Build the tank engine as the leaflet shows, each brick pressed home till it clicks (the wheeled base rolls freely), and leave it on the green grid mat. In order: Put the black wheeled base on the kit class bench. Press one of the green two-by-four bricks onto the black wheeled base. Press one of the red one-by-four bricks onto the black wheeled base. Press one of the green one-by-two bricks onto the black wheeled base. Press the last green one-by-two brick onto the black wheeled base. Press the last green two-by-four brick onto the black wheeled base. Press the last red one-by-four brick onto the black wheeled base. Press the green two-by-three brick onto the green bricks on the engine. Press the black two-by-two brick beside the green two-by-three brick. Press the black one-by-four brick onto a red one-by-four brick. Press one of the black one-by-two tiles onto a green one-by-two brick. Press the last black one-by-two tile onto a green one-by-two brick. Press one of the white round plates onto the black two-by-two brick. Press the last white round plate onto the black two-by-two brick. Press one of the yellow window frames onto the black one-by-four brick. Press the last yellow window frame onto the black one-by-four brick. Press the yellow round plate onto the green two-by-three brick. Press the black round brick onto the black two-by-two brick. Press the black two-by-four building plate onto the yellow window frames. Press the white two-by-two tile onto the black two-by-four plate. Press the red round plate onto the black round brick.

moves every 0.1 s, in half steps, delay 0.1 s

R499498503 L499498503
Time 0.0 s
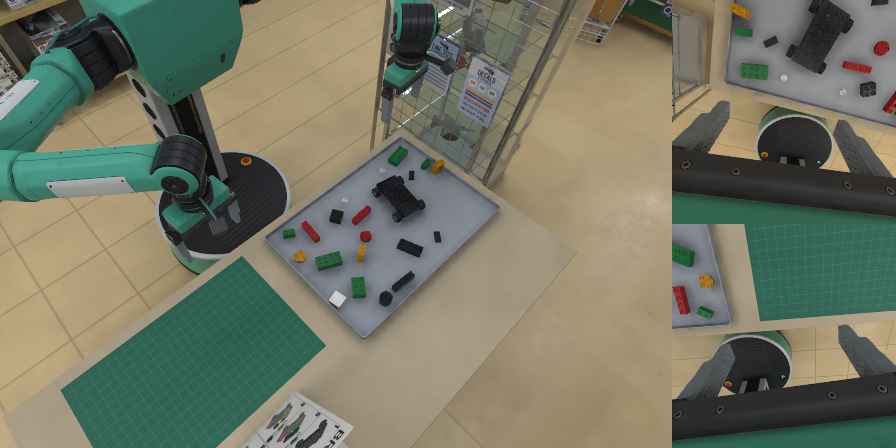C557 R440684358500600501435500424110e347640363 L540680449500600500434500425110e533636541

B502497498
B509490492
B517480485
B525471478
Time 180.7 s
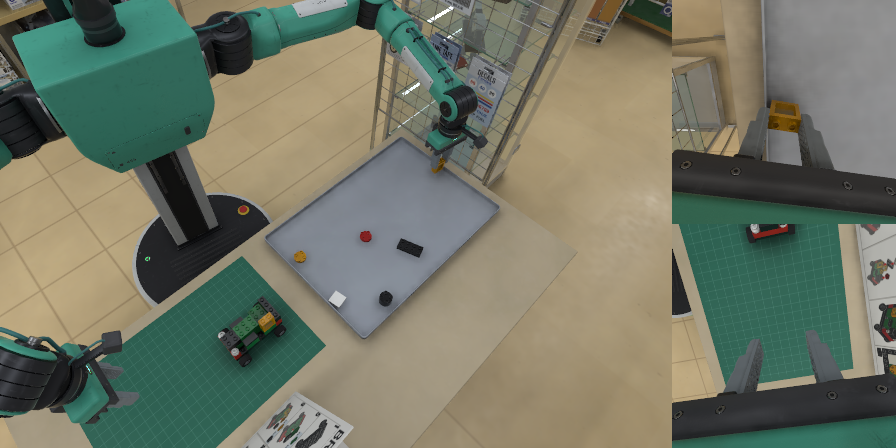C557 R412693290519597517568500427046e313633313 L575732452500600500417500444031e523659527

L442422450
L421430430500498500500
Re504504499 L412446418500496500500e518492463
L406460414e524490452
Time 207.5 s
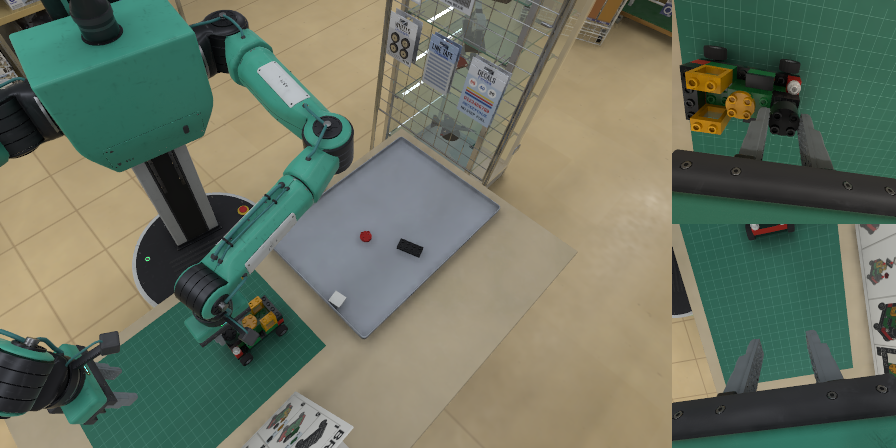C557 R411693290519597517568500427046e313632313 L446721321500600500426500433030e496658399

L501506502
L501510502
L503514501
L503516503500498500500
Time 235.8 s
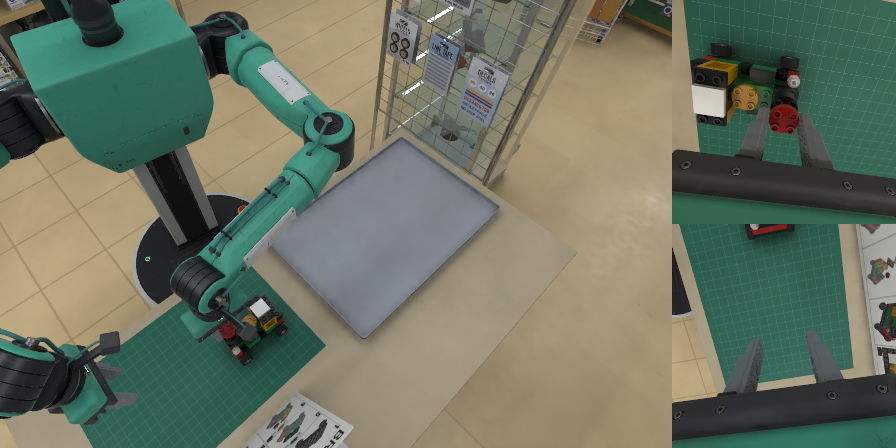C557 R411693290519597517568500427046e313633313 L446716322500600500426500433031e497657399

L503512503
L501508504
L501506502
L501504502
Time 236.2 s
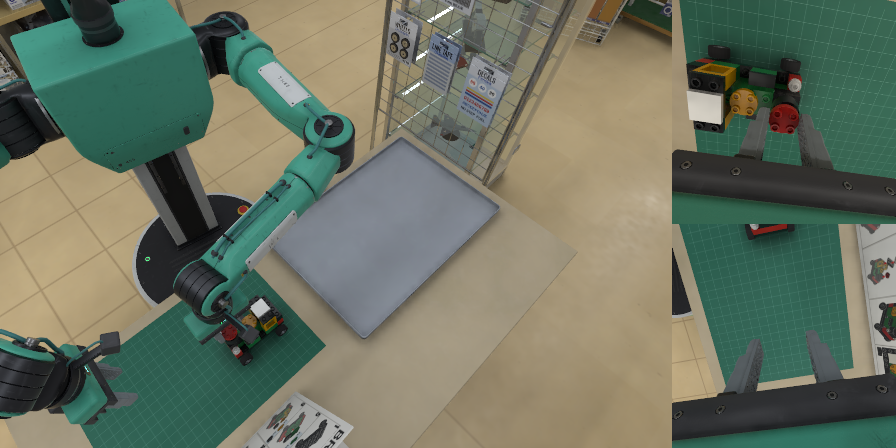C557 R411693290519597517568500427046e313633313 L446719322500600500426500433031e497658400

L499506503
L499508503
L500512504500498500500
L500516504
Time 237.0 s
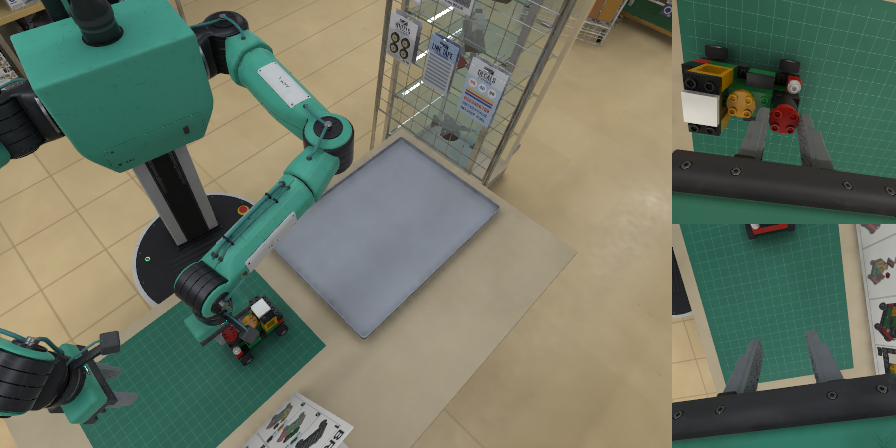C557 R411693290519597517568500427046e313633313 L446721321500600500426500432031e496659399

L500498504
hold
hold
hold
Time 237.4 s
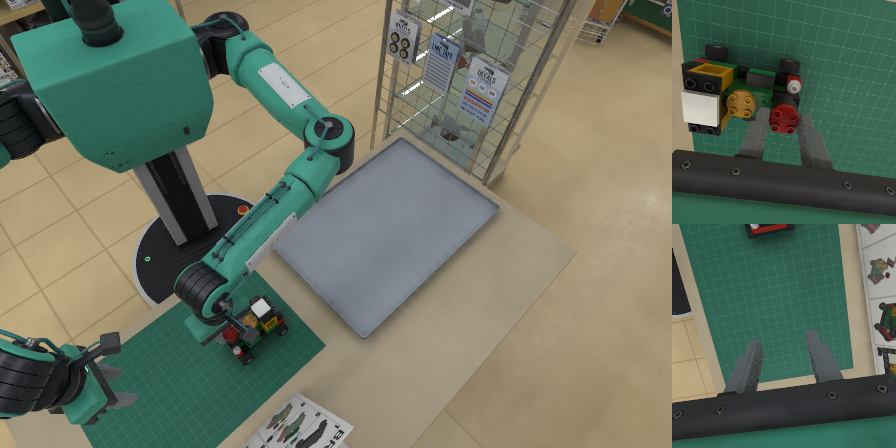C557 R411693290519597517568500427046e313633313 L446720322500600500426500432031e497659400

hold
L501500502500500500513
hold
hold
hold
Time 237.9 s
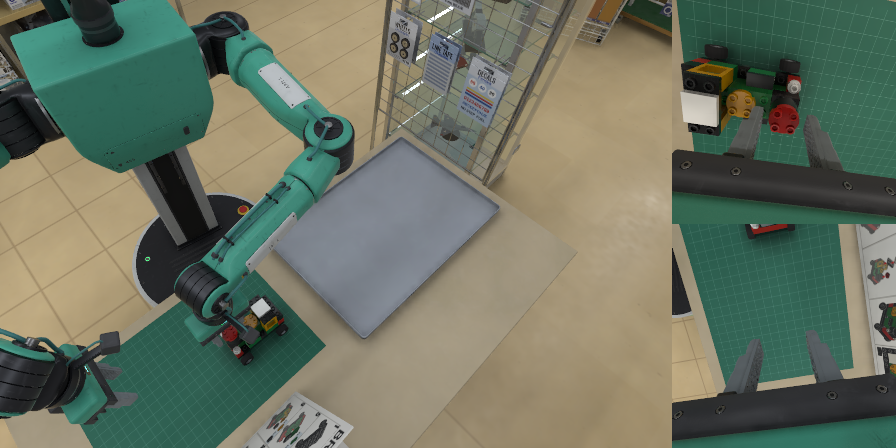C557 R411693290519597517568500427046e313633313 L446721322500600500426500432044e496659399

L500484504
L500460504
Re506504498 L501430508e503462501
L500400522e507446506
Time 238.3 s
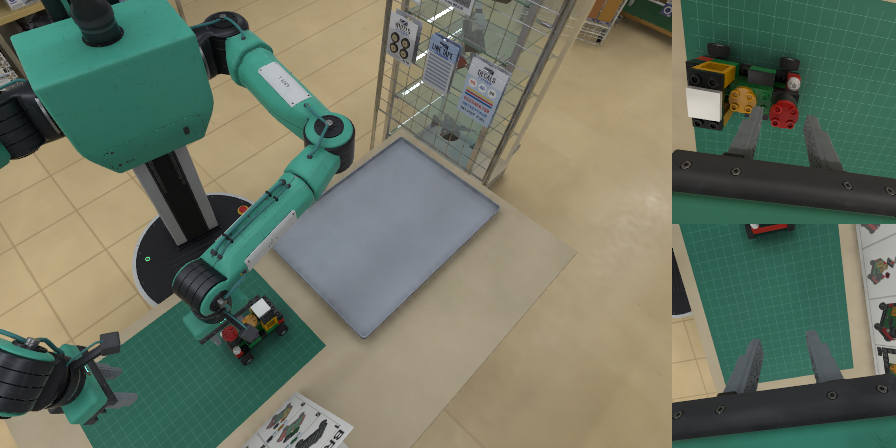C557 R411693290519597517568500427046e313633313 L446717322500600500426500432044e497658400

L499398537e518448519
L501426551
L500458549
L500480534
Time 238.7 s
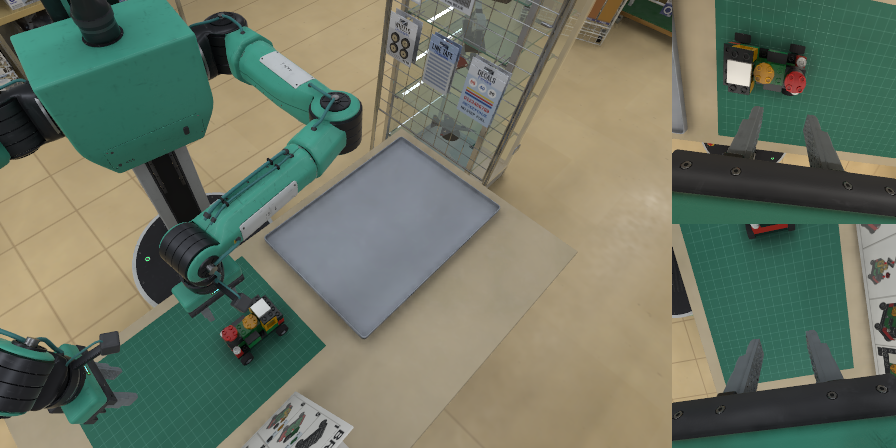C557 R411693290519597517568500427046e313633313 L446698329500600499426500432044e501647404

L499494520
hold
hold
hold
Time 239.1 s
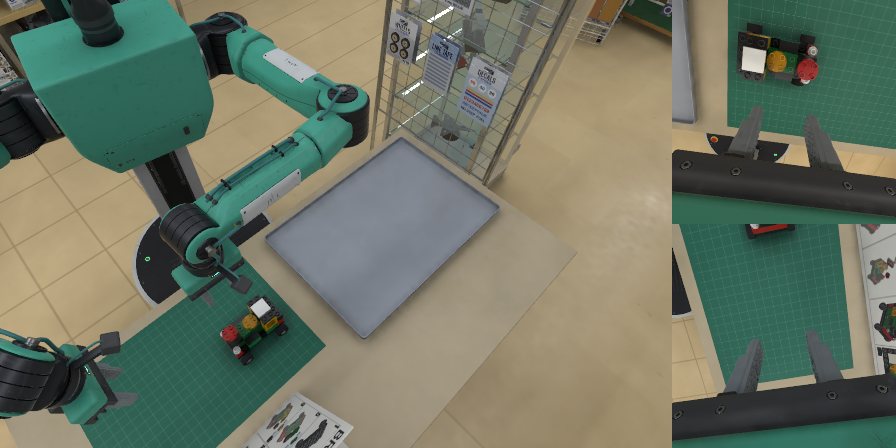C557 R411693290519597517568500427046e313633313 L446695333500600500426500432044e503646406

hold
hold
hold
hold
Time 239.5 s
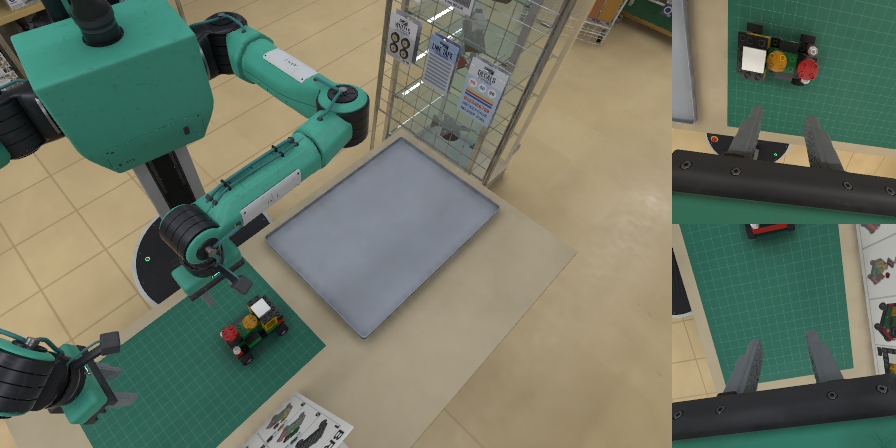C557 R411693290519597517568500427046e313633313 L446695333500600500426500432044e503646406

hold
hold
hold
hold
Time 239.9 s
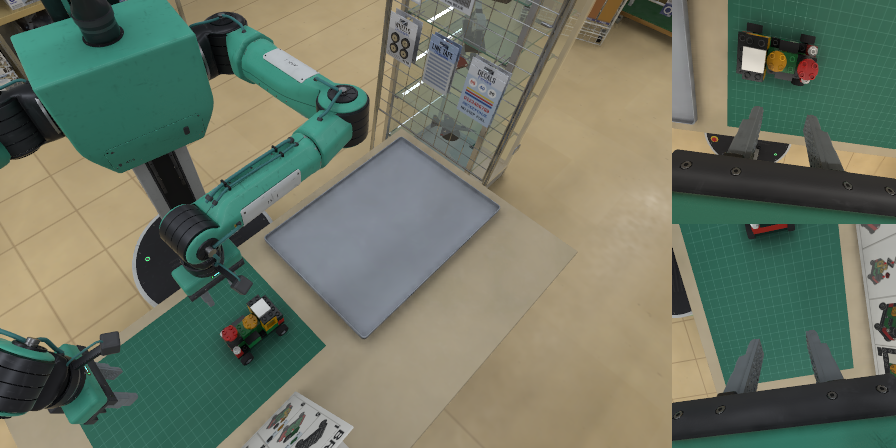C557 R411693290519597517568500427046e313633313 L446696333500600500426500432044e503646406

done
